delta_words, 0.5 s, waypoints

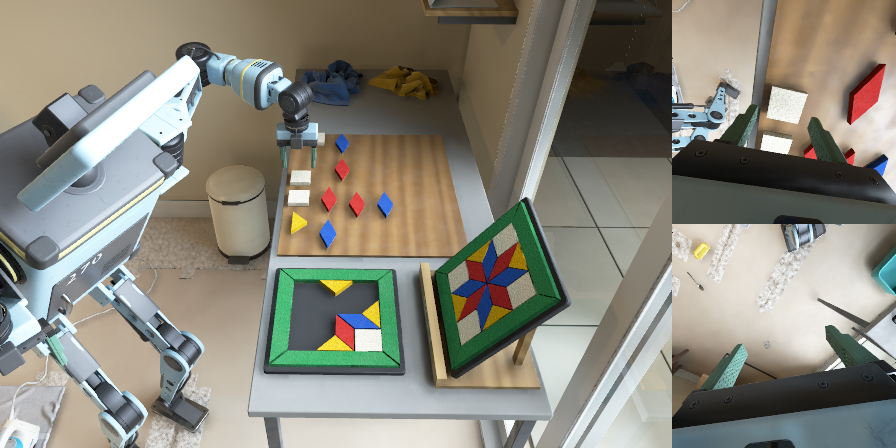R -477 737 461, 0 100 0, 67 0 75, 110. L -104 916 1285, 0 100 0, 100 0 -1, 71. Base. Camera 988, 0 67 74, 100 0 0

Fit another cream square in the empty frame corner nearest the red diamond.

R right 0 L right 2 down 40 away 1 B500500500
